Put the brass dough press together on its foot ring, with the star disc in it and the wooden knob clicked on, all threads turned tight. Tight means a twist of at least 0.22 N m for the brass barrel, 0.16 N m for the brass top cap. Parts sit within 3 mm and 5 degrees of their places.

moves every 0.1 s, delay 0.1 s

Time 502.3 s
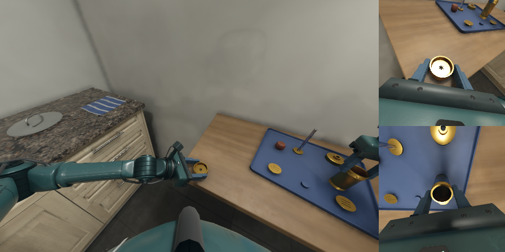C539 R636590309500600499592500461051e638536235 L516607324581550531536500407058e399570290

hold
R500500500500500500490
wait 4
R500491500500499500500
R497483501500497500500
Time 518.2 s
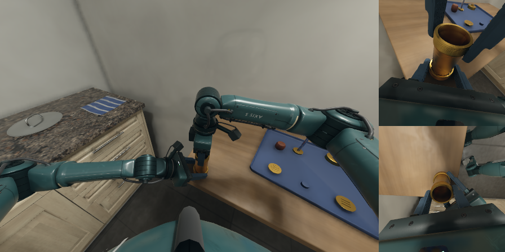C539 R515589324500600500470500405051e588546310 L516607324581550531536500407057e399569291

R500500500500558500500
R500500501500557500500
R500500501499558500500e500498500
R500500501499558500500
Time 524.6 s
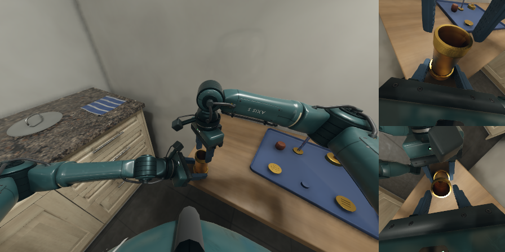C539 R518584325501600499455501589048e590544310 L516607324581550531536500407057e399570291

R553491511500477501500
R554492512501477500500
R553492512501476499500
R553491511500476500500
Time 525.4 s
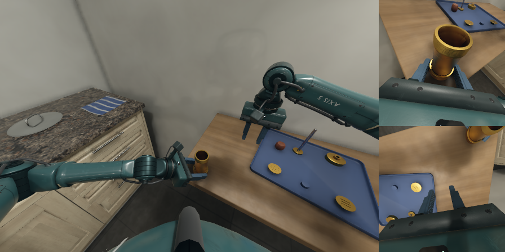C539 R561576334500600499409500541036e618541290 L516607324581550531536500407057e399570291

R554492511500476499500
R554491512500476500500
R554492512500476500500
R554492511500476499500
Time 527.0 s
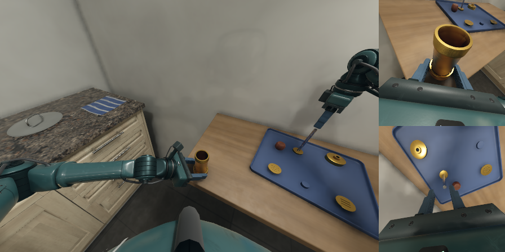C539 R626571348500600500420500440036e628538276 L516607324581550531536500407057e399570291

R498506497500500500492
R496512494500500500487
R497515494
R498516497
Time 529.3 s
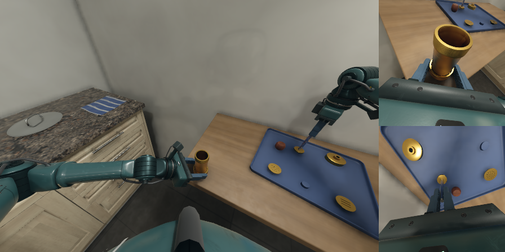C539 R625580346500600499423500437010e630541273 L516607324581550531536500407057e399570290

R476474496500465501500
R464478493500460501500
R456482492500458500500
R453484491500458500500
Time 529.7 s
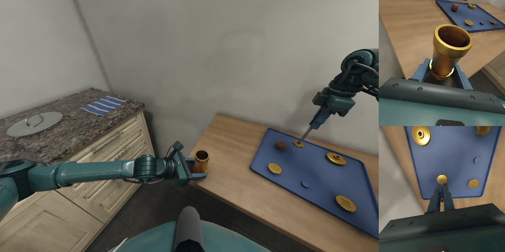C539 R616570344500600500460500408010e629537274 L516607324581550531536500407057e399570291

R452486491500458501500
R452487491499457501500e494490509
R452487491499458501500e493484510
R451487491500458501500e491483512
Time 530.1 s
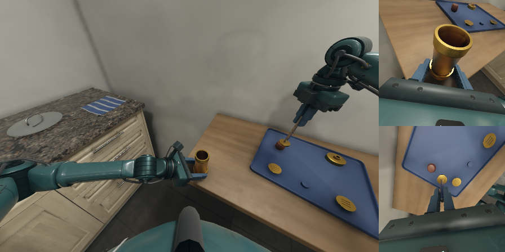C539 R596564340501600500521500402010e627535277 L516607324581550531536500407057e399570291

R451488490500458501500e489484514
R451489490500457501500e486485517
R451490491500457501500e484481517
R451491491500458500500e482482518
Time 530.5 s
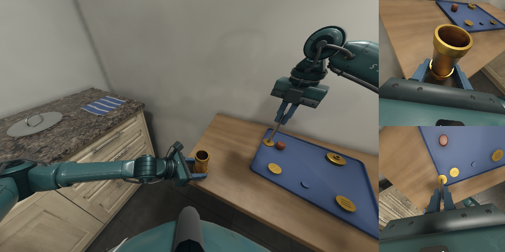C539 R576559336500600500574500433010e623529283 L516607324581550531536500407057e399570291

R451491490500458500500
R451492490500458501500e477488521
R451494490500458501500e475486520
R451495490500458501500e472488521
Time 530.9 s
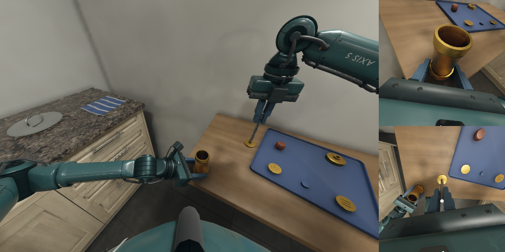C539 R555556332501600500599499489010e614522291 L516607324581550531536500407057e399570291

R450497490500457501500e470493522
R450497490500457501500
R450498490500458501500
R452498490500459501500
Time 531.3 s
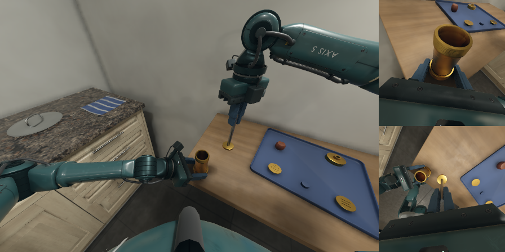C539 R534554328501600500587500549010e601519301 L516607324581550531536500407057e399570291

R459500492500463501500
R468503494500469500500
R480505496500477500500
R490507498501485501500
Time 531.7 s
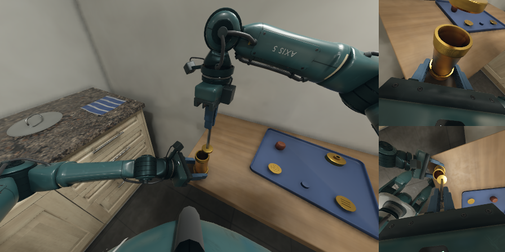C539 R517555325501600499549500587010e587519308 L516607324581550531536500407057e399570291

R497505499501493501500
hold
hold
hold
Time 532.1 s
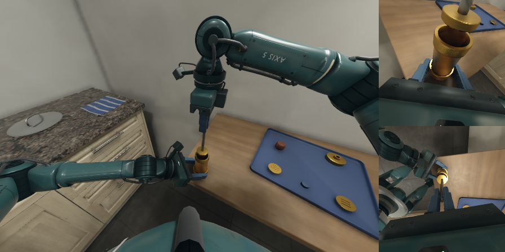C539 R514557324500600500537500593010e586521309 L516607324581550531536500407057e399570291

hold
R501505499
R502511499
R502512499e505503499
R501509499
R500504499
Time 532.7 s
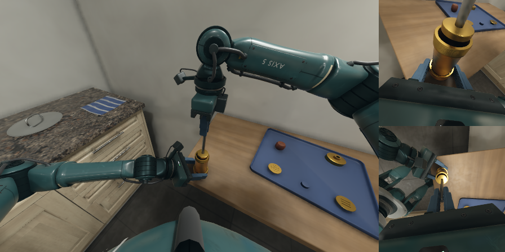C539 R515560324500600500537500593010e587522309 L516607324581550531536500407057e399570290

hold
R500500500
hold
R500501500
R500508500
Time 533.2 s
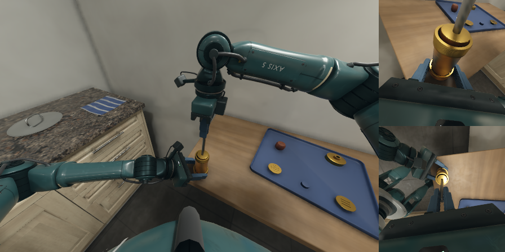C539 R515562324500600500537500593010e587522309 L516607324581550531536501407057e399570290

R500518499
R500528499
R500534500499500499500
R500534500
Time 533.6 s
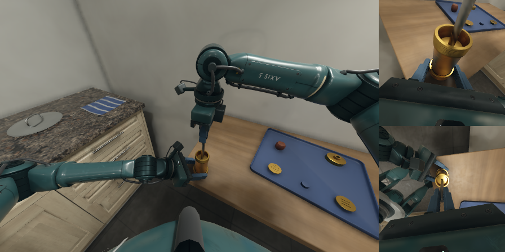C539 R515569324500600500537500593010e588526309 L516607324581550531536501407057e399570290

R500530499
R501522499
R501514499500500500515
hold
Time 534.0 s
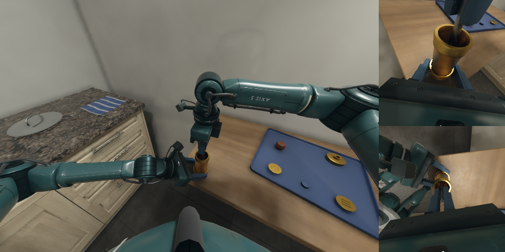C539 R515581324500600500537500593010e588533310 L516607324581550531536500407057e399570290

hold
R499500500
hold
hold
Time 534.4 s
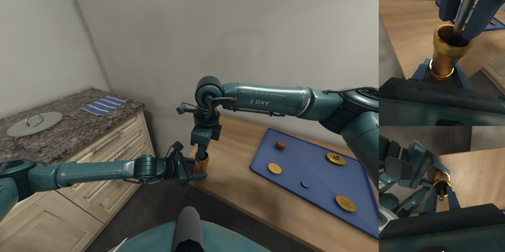C539 R515583324500600500537500593025e588534310 L516607324581550531536501407057e399570291

hold
R500491500500501500500
R502482500500503500540
R513475501500511500540
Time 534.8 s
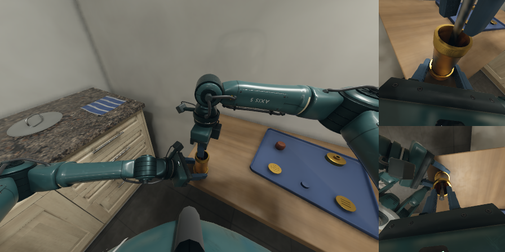C539 R515580324500600500538500593025e588533310 L516607324581550531536500407057e399570290

R526474503500518500540
R540484504500521500540e533492483
R548497504500520500540e539498478
R553505504499519499500e542503474
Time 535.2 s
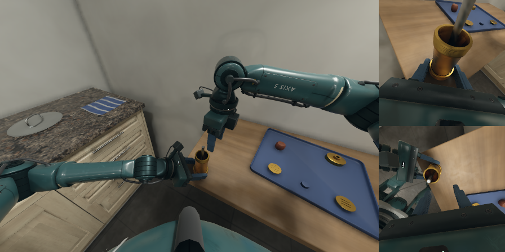C539 R527573325500600500560500580059e597529306 L516607324581550531536500407057e399570291

R553505504499519499500e541505471
R553506504500519499500e538505469
R553506504500519499500
R553506504500520499500
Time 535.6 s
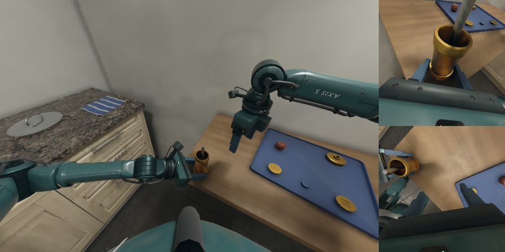C539 R549575326500600500579500561086e614530294 L516607324581550531536500407057e399570290

R553507504500520499500
R553508504500519499500
R553509504500519500500
R553509504500519500500
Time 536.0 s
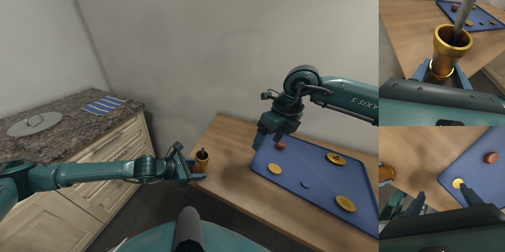C539 R572578328500600499593500536086e625534280 L516607324581550531536500407057e399570290

R553509504500519499500
R553510504500519499500
R552511504500519499500
R552511504500519499500
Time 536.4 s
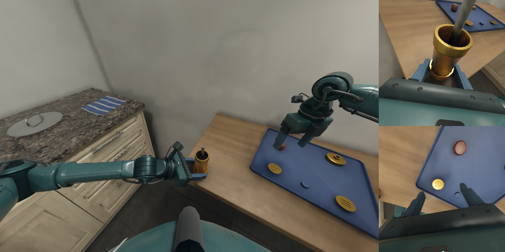C539 R594582330500600499600500508086e632536268 L516607324581550531536500407057e399570290

R552511504500520499500
R552512504501520499500
R552513504501519499500
R552514504500519499500
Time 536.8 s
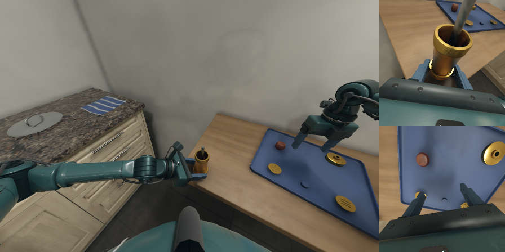C539 R616587332500600500598500480086e635538260 L516607324581550531536500407057e399570290

R551515503500519499500e501499496 Le499500500
R551515503500519499500
R551514504501519499500
R548514504501518500500
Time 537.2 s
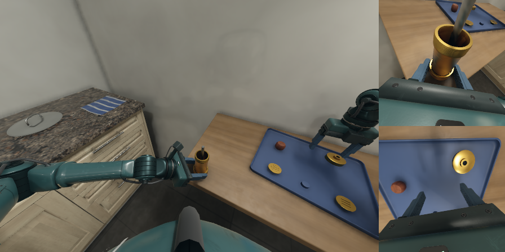C539 R637593333500600499588499453086e635538258 L516607324581550531536501407057e399570290

R544513503500517500500
R533510503500513499500
R522506502500508499500
R510503501
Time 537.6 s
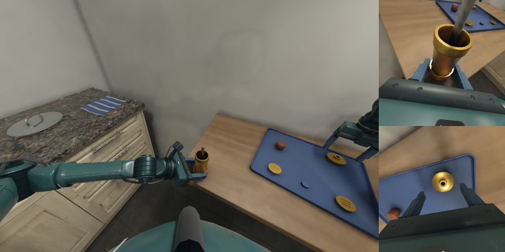C539 R654598335500600499576500435086e634540262 L516607324581550531536500407057e399570290

R503501501501501499500
hold
R500500500500500500500
hold
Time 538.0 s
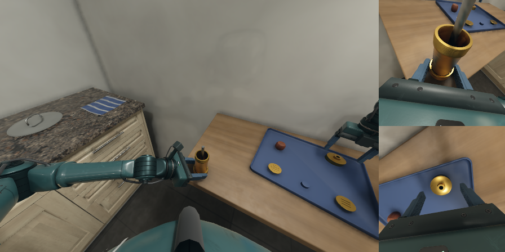C539 R655599335501600500575500434086e634540263 L516607324581550531536501407057e399570290

R500500500
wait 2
R500506501500500500487
R500513502
R500517501
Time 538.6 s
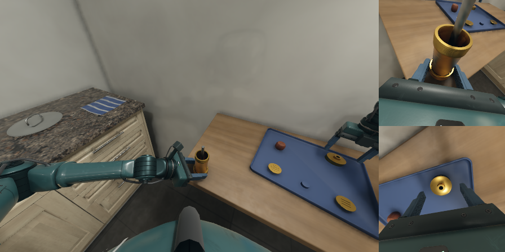C539 R655599335500600500575500434081e634540263 L516607324581550531536501407057e399570290

R500516501
R500515500
R500513500
R500508499
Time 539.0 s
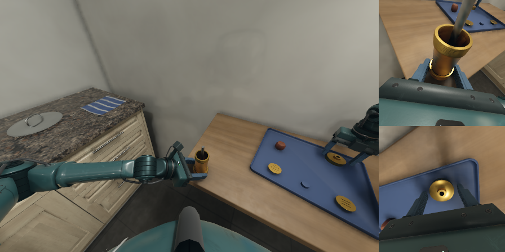C539 R655606336500600500575500434073e633542264 L516607324581550531536501407057e399570290

hold
hold
R500499500500500500479
hold
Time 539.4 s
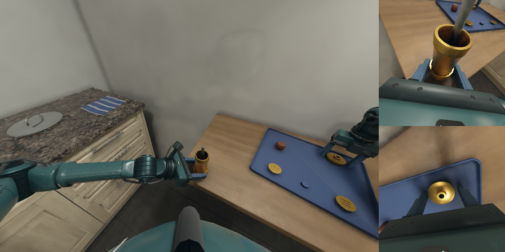C539 R655608335500600500575500434073e633542264 L516607324581550531536501407057e399570290

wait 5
R500500500500500500490
hold
hold
hold
hold
R500491500500499500500
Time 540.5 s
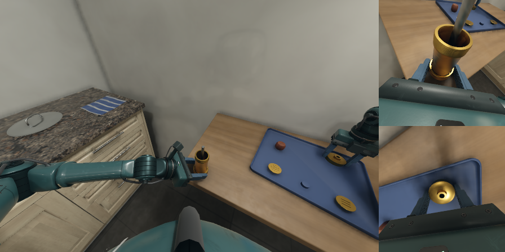C539 R655608335500600500575500434059e633542265 L516607324581550531536501407057e399570290

R498481500500497500500
R489470500500490500500
R478465499500483500500
R464470498500481500500
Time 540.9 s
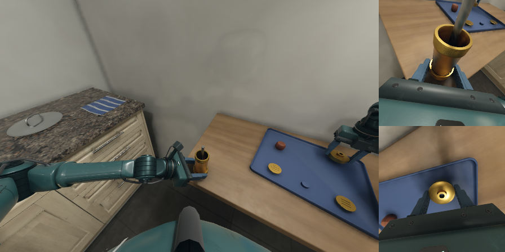C539 R654601335500600500579500439059e634541263 L516607324581550531536501407057e399570290

R454478497500481501500
R449483497499481501500
R447484496499481501500
R447484496500481501500e500494501 Le501500500
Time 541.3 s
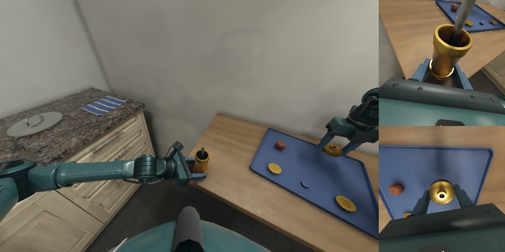C539 R636591334501600500593499463059e635539259 L516607324581550531536501407057e399570291

R447484496500481501500
R447485496500480501500
R447486497500480501500
R446486497499481501500
